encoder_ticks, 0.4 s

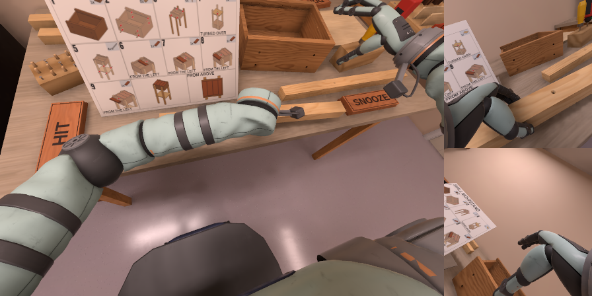R joints -6 64 47 128 87 -43 16, 497 -408 970, 68 18 -71, 68 18 71, 81, tips 13 -10 103, 18 89 104, 3 90 105. L joints 87 -2 -63 85 53 -97 127, 464 -260 782, -4 -42 -91, -100 10 0, 34, tips 13 -13 105, 19 -59 105, 4 -60 105. Torso joints 109. Base. Head -19 47. Camera 228 -29 1182, 37 -22 -90, -31 -95 10
1976,2772,2581,3505,3043,1553,2236,81,13,-10,103,18,89,104,3,90,105,3033,2029,1327,3013,2652,945,3497,34,13,-13,105,19,-59,105,4,-60,105,109,0,0,2048,1834,2588

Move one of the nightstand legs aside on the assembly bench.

1975,2772,2584,3506,3044,1552,2237,81,13,-10,103,18,89,104,3,90,105,3053,2085,1394,3142,2767,745,3619,20,17,-46,94,17,-38,98,4,-50,102,108,0,0,2048,1834,2588
